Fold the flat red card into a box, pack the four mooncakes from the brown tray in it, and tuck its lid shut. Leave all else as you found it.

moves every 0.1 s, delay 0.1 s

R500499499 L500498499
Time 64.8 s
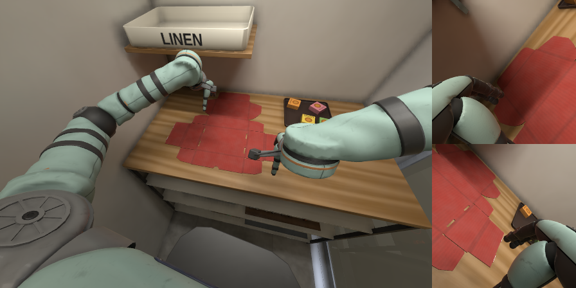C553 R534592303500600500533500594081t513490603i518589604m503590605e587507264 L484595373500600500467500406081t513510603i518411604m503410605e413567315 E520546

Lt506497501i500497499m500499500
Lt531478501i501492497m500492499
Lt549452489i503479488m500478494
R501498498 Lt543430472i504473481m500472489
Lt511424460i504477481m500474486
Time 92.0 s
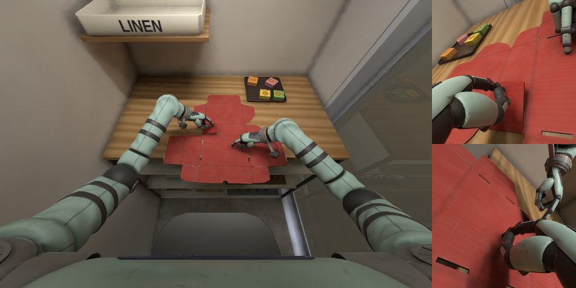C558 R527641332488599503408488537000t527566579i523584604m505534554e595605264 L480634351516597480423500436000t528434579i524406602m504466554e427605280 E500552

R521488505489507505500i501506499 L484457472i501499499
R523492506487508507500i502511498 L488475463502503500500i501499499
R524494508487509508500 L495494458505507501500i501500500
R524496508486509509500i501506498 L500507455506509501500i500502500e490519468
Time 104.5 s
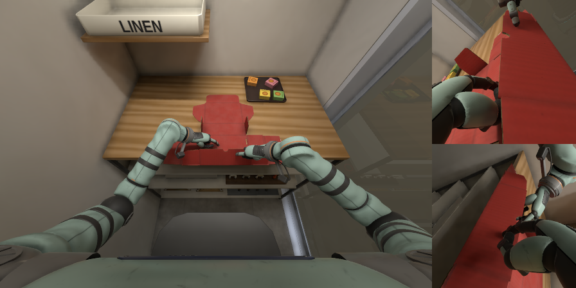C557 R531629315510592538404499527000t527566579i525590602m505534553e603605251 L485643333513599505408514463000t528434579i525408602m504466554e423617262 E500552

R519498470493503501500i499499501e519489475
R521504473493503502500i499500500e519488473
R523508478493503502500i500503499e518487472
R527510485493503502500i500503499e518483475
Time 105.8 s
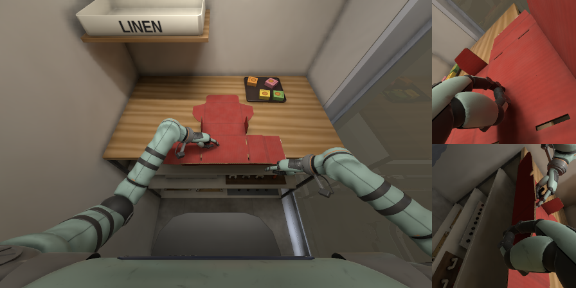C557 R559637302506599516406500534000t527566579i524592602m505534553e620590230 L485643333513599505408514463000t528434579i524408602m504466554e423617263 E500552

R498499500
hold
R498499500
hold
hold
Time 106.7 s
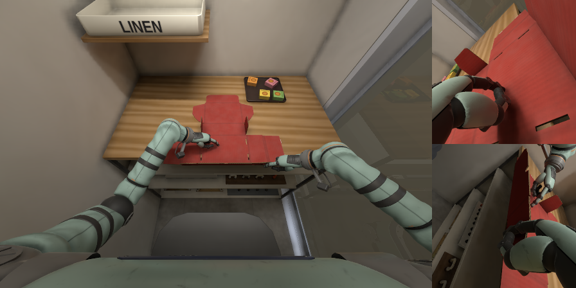C557 R558637307504599513406500535000t527566579i524592602m505534553e620590236 L485643333513599505408514463000t528434579i524408602m504466554e423617263 E500552

R487492525490502504500
R482493522490502504500
R477495517490502504500
R473496511489502505500
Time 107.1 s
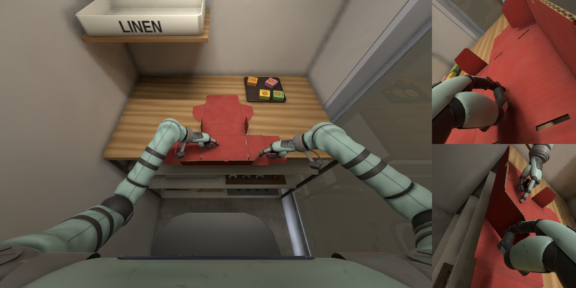C557 R553634318499600498407500537000t527566579i524591602m505534553e616590252 L485643333513599505408514463000t528434579i524408602m504466554e423617262 E500552

R471498505489502505500e484508522
R471500499490502504500e484509516 Li498518504
R472502492490501504500i500502500
R475504486490501504500
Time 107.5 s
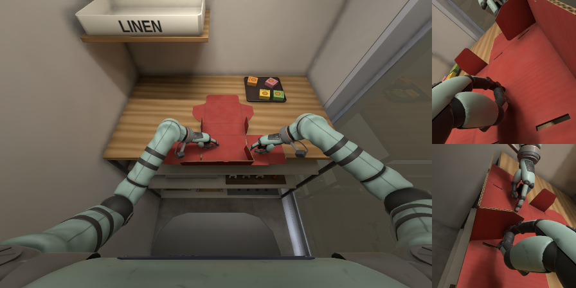C557 R541634320492598482408500539000t527566579i524591602m505534553e609593262 L485643333513599505408514463000t528434579i524408602m504466554e423617262 E500552

R479506480490502504500i501503500
R484507478491502504500i501502499
R492504486494501503500i501502499
R497500495i501500499
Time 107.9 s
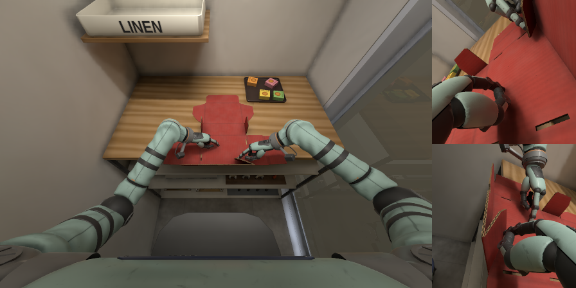C557 R532637312486594468409500541000t527566579i524594602m505534553e606596262 L485643333513599505408514463000t528434579i524408602m504466554e423617262 E500552

Ri501502499
Ri501501499
Ri500499500
Li499518504
Ri500498501
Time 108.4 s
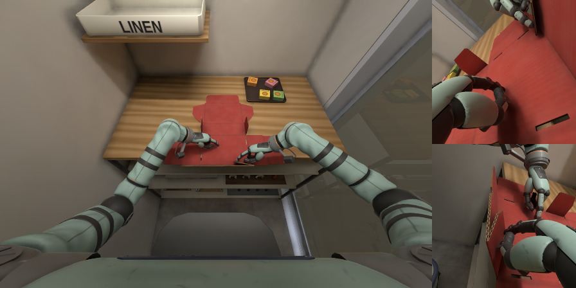C557 R531637310484593466409500542000t527566579i524594601m505534553e606596262 L485643333513599505408514463000t528434579i524408602m504466554e423617262 E500552

Ri500498501
hold
Ri500498501 Li499517504
hold
Ri500498501
R500498502
R503493515
R506486527i501499500
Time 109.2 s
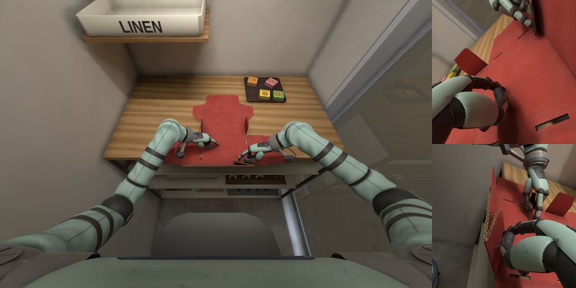C557 R531637312484593466409500542000t527566579i524592602m505534553e606596262 L485643333513599505408514463000t528434579i524408602m504466554e423617262 E500552

R509477525
R511470518i500501499
R513467513
R515469509500502501500
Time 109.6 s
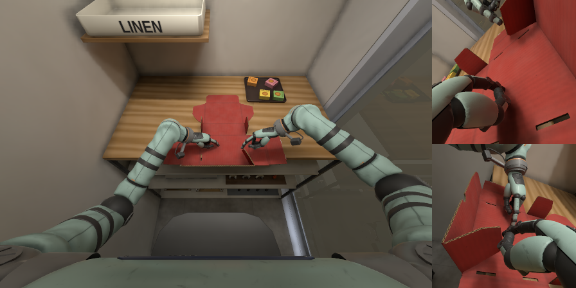C557 R536626321484593466409500542000t527566579i524591602m505534553e607590269 L485643333513599505408514463000t528434579i524408602m504466554e423617262 E500552

R520481500498508505500
R525493491497513508500e519502469
R528499486497515509500
R528500485497516509500
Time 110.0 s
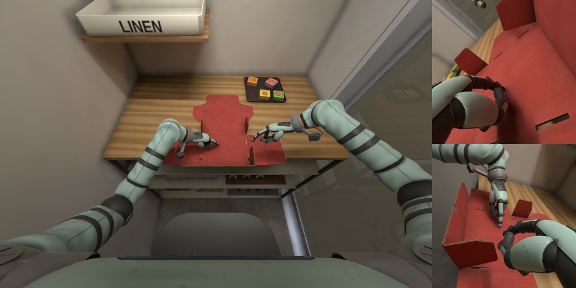C557 R545619320472590467416494554000t527566579i524592602m505534553e613586264 L485643333513599505408514463000t528434579i524408602m504466554e423617262 E500552

R526502486497516509500
R525505486497515509500
R524509486497515508500
R522512485497516508500
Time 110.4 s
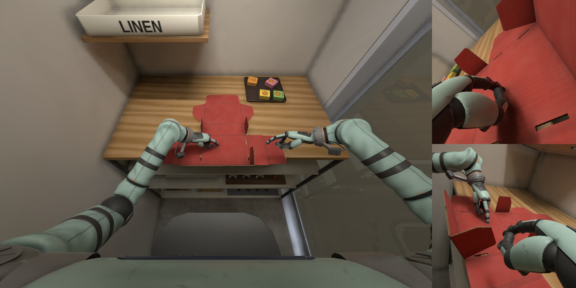C557 R557621315452583472433486573000t527566579i524592602m505534553e620587246 L485643333513599505408514463000t528434579i524408602m504466554e423617262 E500552

R521514485497516509500
R521514486497516509500
R521513486497515509500
R520513487498515509500
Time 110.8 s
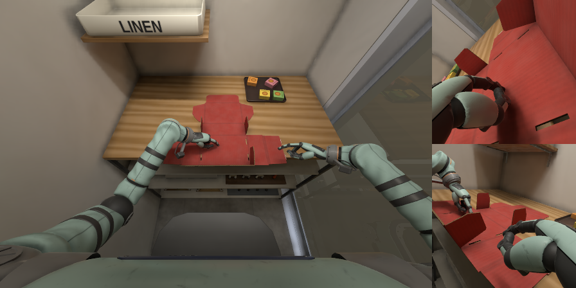C557 R566627309436575483455482587000t527566579i524592602m505534553e620590229 L485643333513599505408514463000t528434579i524408602m504466554e423617263 E500552

R516518489498515508500
R512522490497516508500
R511524491497516509500
R510524492497515509500
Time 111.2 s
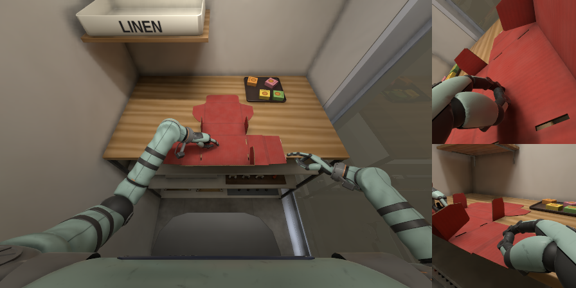C557 R573635304424565497480481596000t527566579i524592602m505534553e615595215 L485643333513599505408514463000t528434579i524408602m504466554e423617263 E500552

R507525494498513507500
R503525497498510505500
R496524500
R489521502
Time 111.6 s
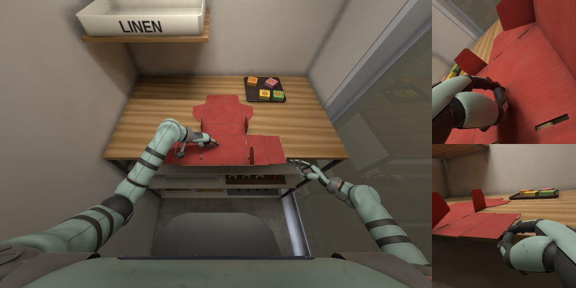C557 R576646303418556509499483599000t527566579i524592602m505534553e607603208 L485643333513599505408514463000t528434579i524408602m504466554e423617263 E500552

R481512502
R478502501500501500500
R484488501
R492476503
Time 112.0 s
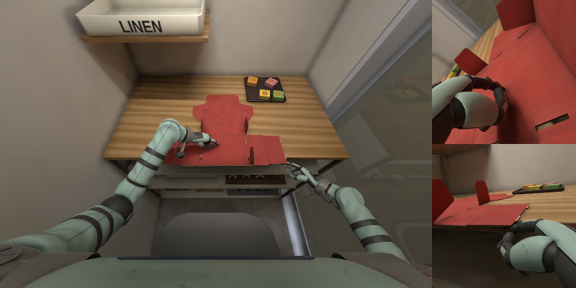C557 R568650303418556509500483599000t527566579i524592602m505534553e602607209 L485643333513599505408514463000t528434579i524408602m504466554e423617263 E500552

R496471504
R495470504
R492470505i500499501 Li500517504
R490471506500499499500
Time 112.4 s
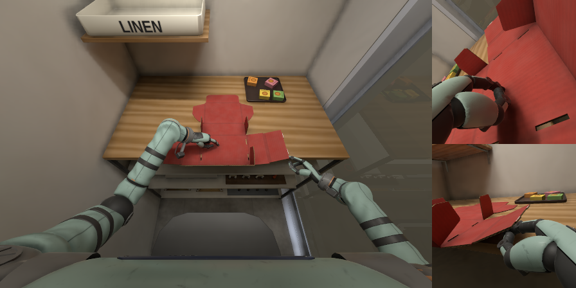C557 R566638305418556509500483599000t527566579i524592602m505534553e607602208 L485643333513599505408514463000t528434579i524408602m504466554e423617263 E500552

R489471509500495495500i501500500
R487470514499490491500i501501500
R485471517499488489500i501502499
R483473517499487488500
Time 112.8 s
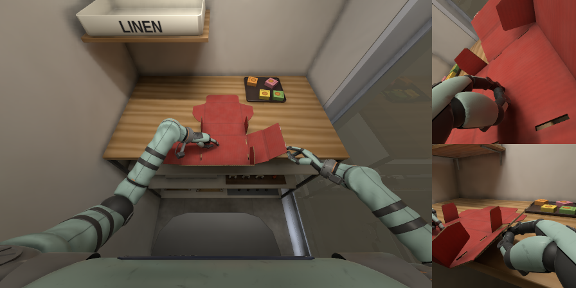C557 R561626309423564501488485598000t527566579i523591603m505534553e617592216 L485643333513599505408514463000t528434579i524408602m504466554e423617263 E500552

R480474516499487488500i501502499
R478476515499487488500
R476478514499487488500i502503499
R474481513498488488500
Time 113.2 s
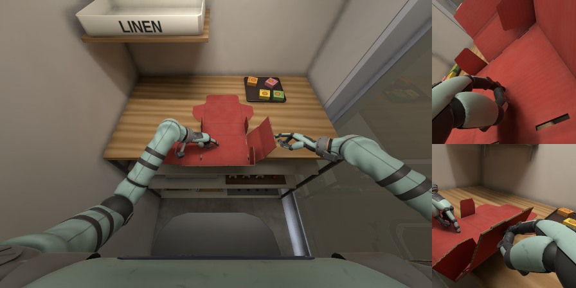C557 R553616315438577486467490594000t527566579i524592602m505534553e625581235 L485643333513599505408514463000t528434579i524408602m504466554e423617263 E500552

R471484513498488487500
R473487513500487488500
R491488514503486490500
R510488513505485492500
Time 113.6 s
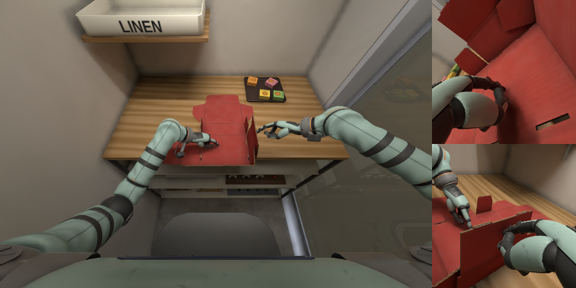C557 R543611321457587475448499586000t527566579i525593602m505534553e622576255 L485643333513599505408514463000t528434579i525408602m504466554e423617262 E500552

R518488512506485493500
R519489513506485493500 Li498517504
R519489514506485493500i500500499
R517489513505486494500
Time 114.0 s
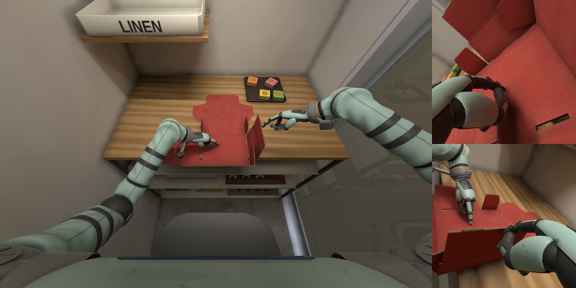C557 R552607327473593475430499571000t527566579i525593602m505534553e621572261 L485643333513599505408514463000t528434579i524408602m504466554e423617262 E500552

R509492507503491496500i499500500
hold
Ri499499501
R499499500
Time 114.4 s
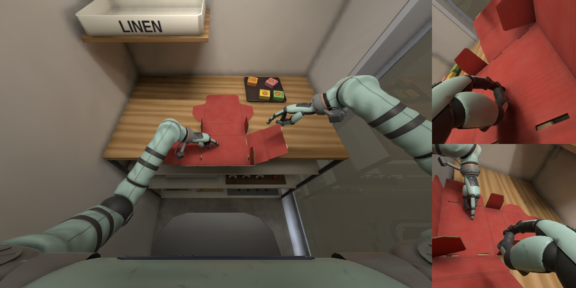C557 R556604329480595476423500563000t527566579i524593602m505534553e620570265 L485643333513599505408514463000t528434579i524408602m504466554e423617262 E500552

R496500500501500500500 L497506498
R481507501504496499500 L494496497
R465514503507491497500 L489483496498499504500i499518504
R457516503508489497500 L482473492496497502500i499514502e487496502
R456517502509489497500 L477468486494494499500i500495499
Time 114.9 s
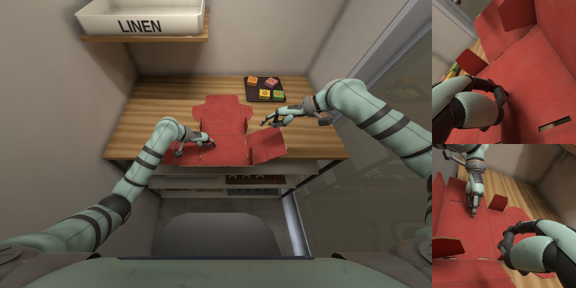C558 R548608330484597480419498558000t527566579i524592602m505534553e616574268 L482640332511599503408511463000t528434579i523421605m504466554e420616262 E500552

R459521501509490497500 L474466481492491497500i501487497
R463526501509490497500 L472466478491490496500i501486497
R466530502509489498500e471528510 L468475476490490495500i501490497
R467531503509489498500e470528508 L464485473490489495500
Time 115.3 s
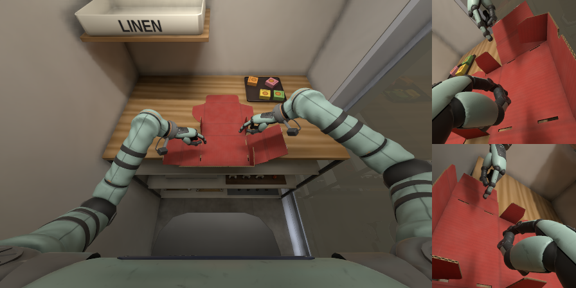C558 R531618331491599490410496543000t527566579i524592602m505534553e606583275 L472625324515599495414510450000t528434579i524414603m504466554e410614260 E500552

R470531503508491497500 L462490472490489495500i500497499
R473530502506493498500 L462494470490490495500e471495466
R480527500504496499500 L467500465490490495500e478498459
R487525498 L474506460490490495500e485500452
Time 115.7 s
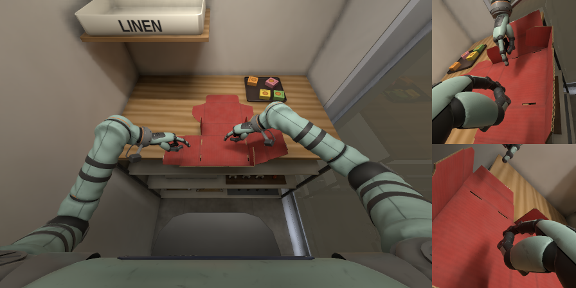C558 R518632334495600500405495529000t527566579i524592602m505534553e595594278 L456621312524596484424509436000t528434579i524408602m504466554e397612247 E500552

R493519499 L480511458490490496500e490500448
R498513499 L484515460490490496500e497500448
R500511499 L492527468490489495500
R500509499 L504537481491490495500
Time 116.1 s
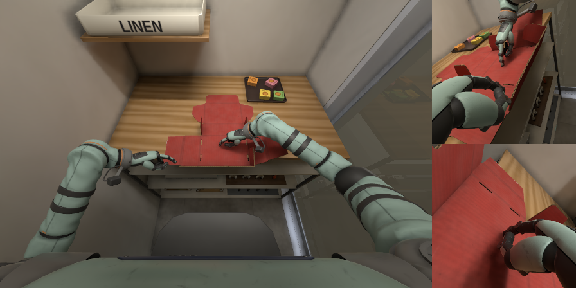C558 R514642334495600501404495528000t527566579i524593602m505534553e590599277 L447626295534591476436504424000t528434579i524408602m504466554e393612225 E500552

R501509499 L519533499494494498500
Ri501497501 L529523514e527517512
L520511513
L506502505500500500500
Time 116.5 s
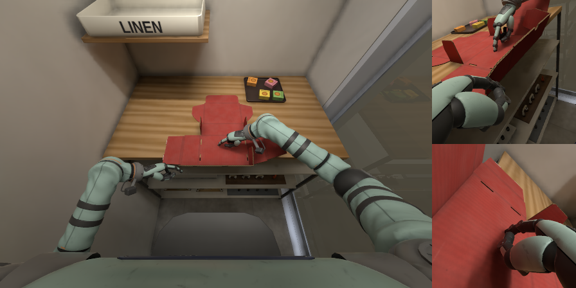C557 R513643335492600502404492528000t527566579i524596600m505534553e589600277 L454639294541587471444499417000t528434579i524408602m504466554e403618220 E500552

hold
hold
R499506499i500495502 L499499500
Ri500495503
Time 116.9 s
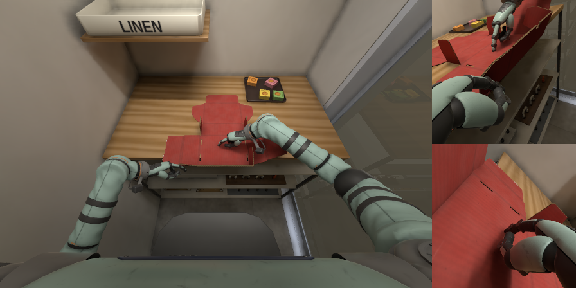C557 R513643334492600502404491528000t527566579i525596600m505534553e589600277 L456640295541587471444499417000t528434579i524408602m504466554e405619221 E500552

Ri500494503
Ri500493503 L499500501
Ri499491504
Ri499490504
Ri499490504
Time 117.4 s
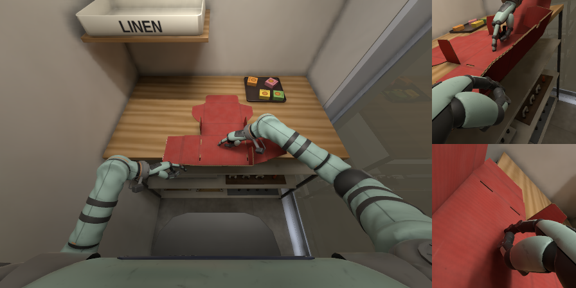C557 R513643335491600502405491528000t527566579i525596601m505534553e589600277 L456640295541587471444499417000t528434579i524408602m504466554e405619221 E500552

hold
L498497507500501500500
Ri499490504 L495493517501503501500
L495491525501506501500
Ri499489504 L500490529502509501500e494496540
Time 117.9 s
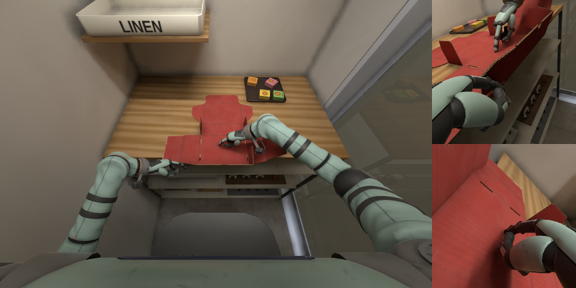C557 R513643335491600502405491528000t527566579i524595601m505534553e589600277 L455639298540587471442499419000t528434579i524408602m504466554e403619226 E500552

L507489529502510501500e500496542
L513490527502510502500e504495541
L518491523502510502500i500499500e507495537
Ri499490503 L522493517503510502500e511496532
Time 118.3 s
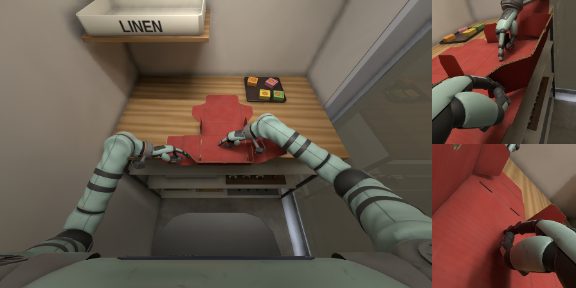C557 R513642335491600502405491528000t527566579i524594602m505534553e590600277 L457635310533589468430500428000t528434579i524409602m504466554e402616243 E500552

L525495511503510502500e513498526
Ri499489503 L527498505502510501500i500497499e514499521
Ri499488503 L526501500502510501500e514500515
Ri499487503 L524502494503511502500i501497499e513502510
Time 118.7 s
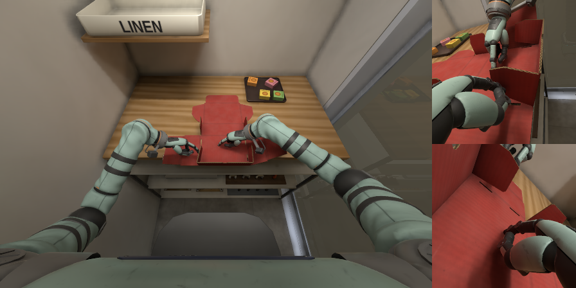C557 R513643334491600502405491528000t527566579i525595601m505534553e589600276 L468634316525590466420500440000t528434579i524409603m504466554e407615255 E500552

Ri499486503 L521504489503511502500e511503504
L517506484502510501500
L511506486501508501500
Ri498486504 L504503493
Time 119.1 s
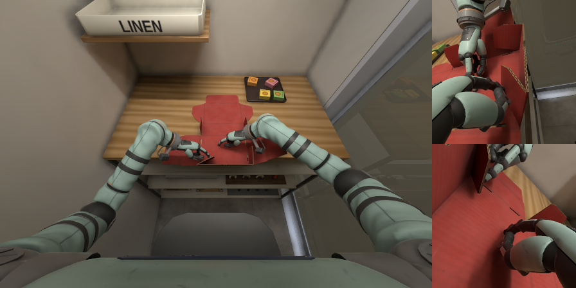C557 R513643334491600502405491528000t527566579i525594600m505534553e589600276 L477636311517592466411500454000t528434579i524407602m504466554e412616257 E500552

hold
L500499499
Ri498485504
Ri498485505 L500499500
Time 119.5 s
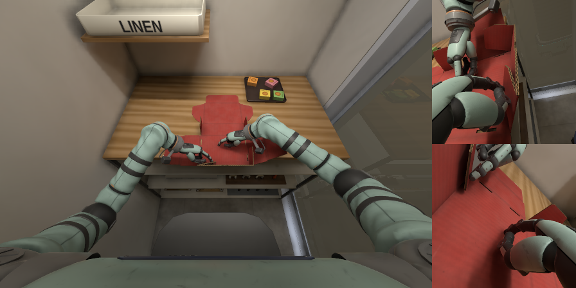C557 R513643334491600502405491528000t527566579i524594600m505534553e589600276 L478637309516593466410499457000t528434579i524406602m504466554e413616257 E500552

Li501501500
Ri498484505
Li500501500
Ri498484505
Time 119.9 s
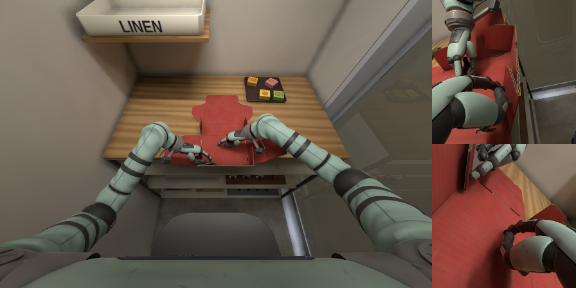C557 R513642334491600502405491528000t527566579i524594601m505534553e589600276 L478637309516593466410499457000t528434579i525407602m504466554e413616257 E500552

Ri498483505
Li500501501
Ri498482505
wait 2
L500499499
Ri498482505
hold
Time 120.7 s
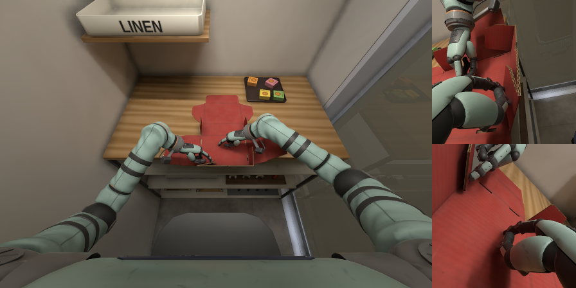C557 R513642334491600502405491528000t527566579i524593602m505534553e589600276 L478637309516593466410499457000t528434579i524407602m504466554e413616257 E500552

Li500501500
hold
L500498502
L497493515
L493487527
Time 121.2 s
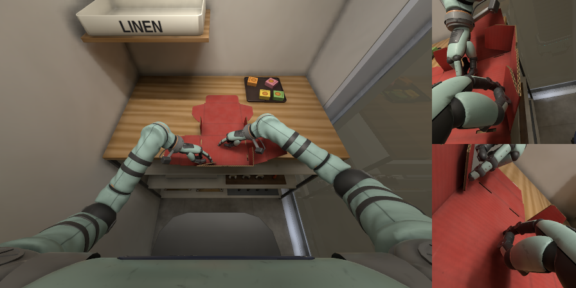C557 R513642334491600502405491528000t527566579i524593602m505534553e589600277 L478637310516593466410499457000t528434579i524408602m504466554e413616258 E500552

Ri499482504 L491478527e497486525
L489471520e493485522
L488467514e489484519
L485468510500498499500
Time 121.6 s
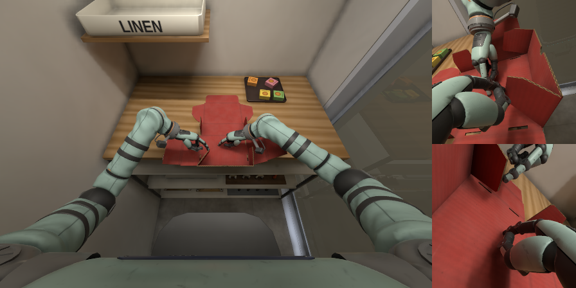C557 R513642334491600502405490528000t527566579i525593602m505534553e589600276 L474628320516593465410499457000t528434579i524408602m504466554e411610268 E500552

L480480500499493496500
L474493490498487493500
L472498486497484491500
Ri498482504 L472500485497484491500e488513460
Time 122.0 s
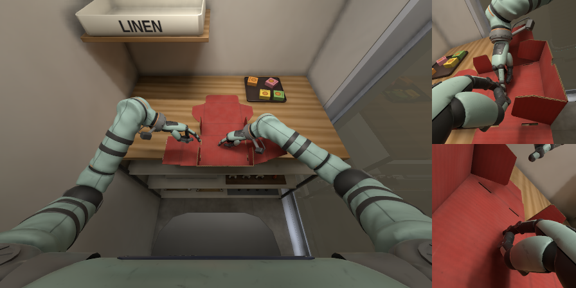C558 R513642334491600502405490528000t527566579i525593602m505534553e589600276 L466619320525591467415504447000t528434579i524408602m504466554e403608265 E500552

L473502486498485491500
L475505486497485491500
L477509485497485491500
L477512485497484491500
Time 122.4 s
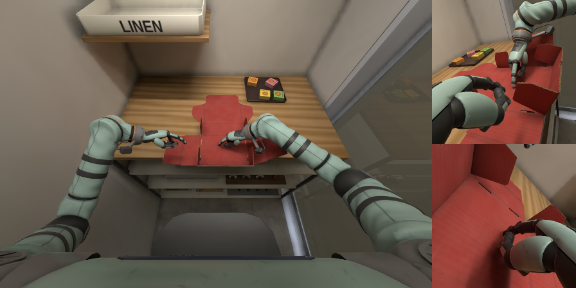C557 R513642334491600502405491529000t527566579i524592602m505534553e590600277 L454620314545585472431513428000t528434579i524408602m504466554e399613247 E500552

L478513485497484491500e510511457
L478514486497485491500e514510459
L479513486498485492500
L480513486498484492500
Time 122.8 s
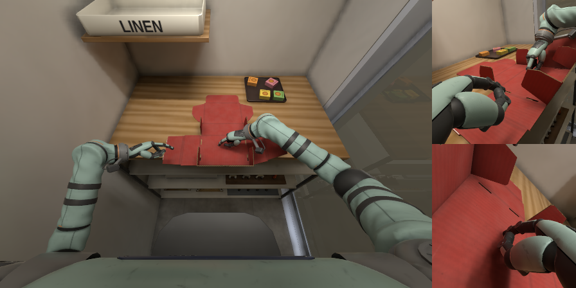C557 R513642335491600502405491529000t527566579i524592602m505534553e590600277 L445626308562576482453518414000t528434579i524408602m504466554e402618228 E500552

L484518488497484491500
Ri498482503 L487522490497485491500
L489524492497485492500
L490524492497485492500
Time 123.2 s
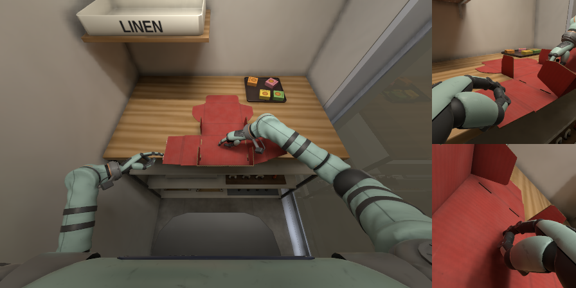C557 R513642335491600502405491529000t527566579i524593602m505534553e590600277 L437634303575566496478519404000t528434579i524408602m504466554e411620213 E500552

Ri498481504 L492525494498487493500
L496525497499490494500e514501489
L504524500499494497500e504499494
Ri499480504 L510522502e500499498
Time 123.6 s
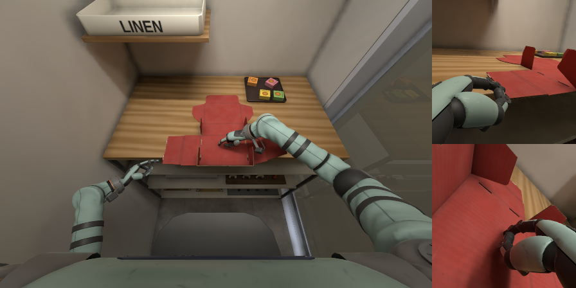C557 R513642335491600502405491529000t527566579i524593601m505534553e589600277 L434645301582557509499518402000t528434579i524408602m504466554e419621206 E500552

L517513502e499499498
L522502501e499499496
L516488501e496498495
Ri498480505 L507476503
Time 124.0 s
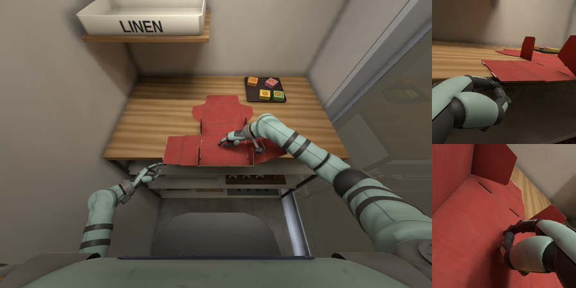C557 R513642335491600502405491529000t527566579i524592601m505534553e590600277 L441651302582557510501517401000t528434579i524408602m504466554e419621205 E500552

L504471504
L506471504i500499500
Ri499481505 L508471505
L509471506500501500500
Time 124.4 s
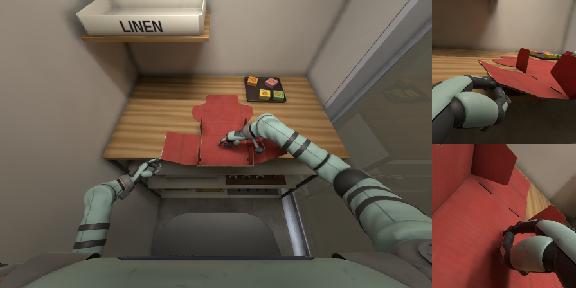C557 R513642335491600502405491529000t527566579i524592602m505534553e590600277 L443640303581557510501517401000t528434579i524408602m504466554e416619204 E500552

L511471510500505504500i501499499e487500517
L512470514499510509500i501498499e478499530
L514471516499512512500i501498499e471497540
L516473518499512512500e471494547
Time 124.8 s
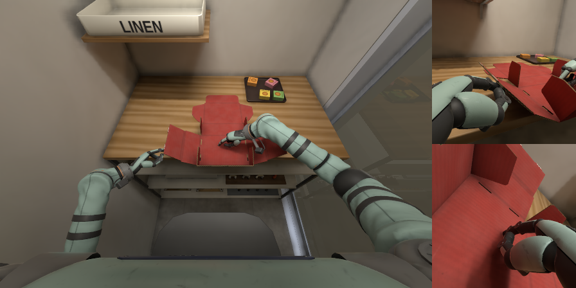C557 R513642335491600502405491529000t527566579i524593602m505534553e589600277 L447628307578563504492516402000t528434579i524408602m504466554e409619212 E500552

L519475517498513512500i501499499e475491551
L522476516498513512500
L525479514499513512500
L527482513499512512500i502499500
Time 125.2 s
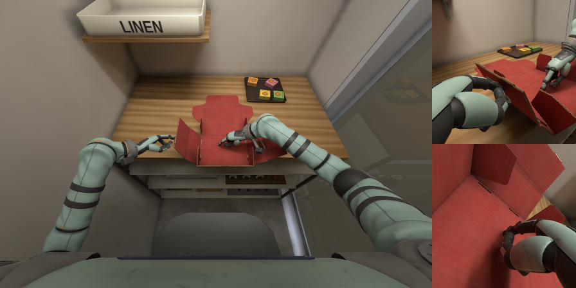C557 R513642335491600502405491529000t527566579i525592602m505534553e590600277 L455618314564576488471509405000t528434579i524408602m504466554e398615234 E500552

L528485514499512512500i501500500
Ri498482504 L525487514499513512500i501500500
L508488513502514510500e500482539
L490489513504515508500e495484524
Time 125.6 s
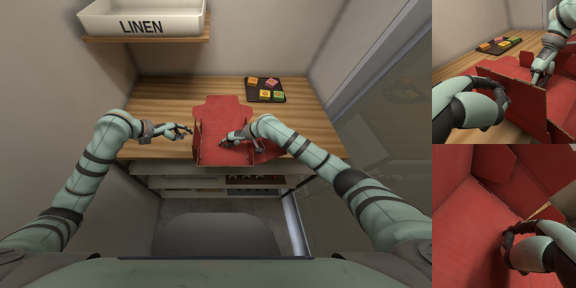C557 R513642335491600502405490529000t527566579i525592602m505534553e590600277 L466612320545586476452500412000t528434579i524409602m504466554e395607258 E500552

L481489513505515506500
L480488513506515506500
L481488513506515507500
L483489512506514507500
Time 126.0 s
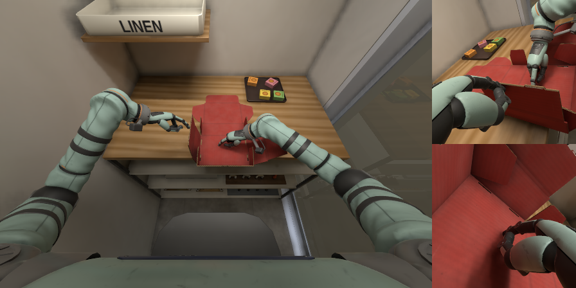C557 R513642334491600502405490528000t527566579i524592602m505534553e590600276 L459607325529592474433500425000t528434579i525408602m504466554e392599267 E500552

Ri498482503 L490493508504508504500i500499500
L497497503501503501500
L500499500
hold
